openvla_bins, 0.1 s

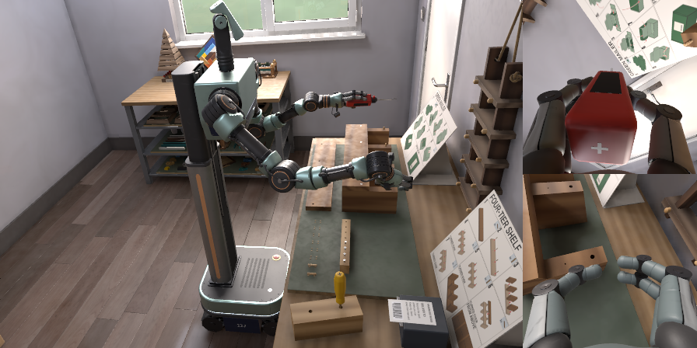R 487 43 1472, 51 31 80, 84 0 -54, 19, tips 0 -19 130, 12 18 131, -12 17 131. L 460 -335 1851, 98 0 -22, 20 31 93, 35, tips 0 25 144, 12 -28 147, -12 -27 147. Base. Camera 1784, -10 -86 -51

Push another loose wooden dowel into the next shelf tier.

128 128 128 128 128 128 39 128 128 128 128 128 128 128 128 128 128 128 128 128 128 128 41 128 128 128 128 128 128 128 128 128 128 127 126
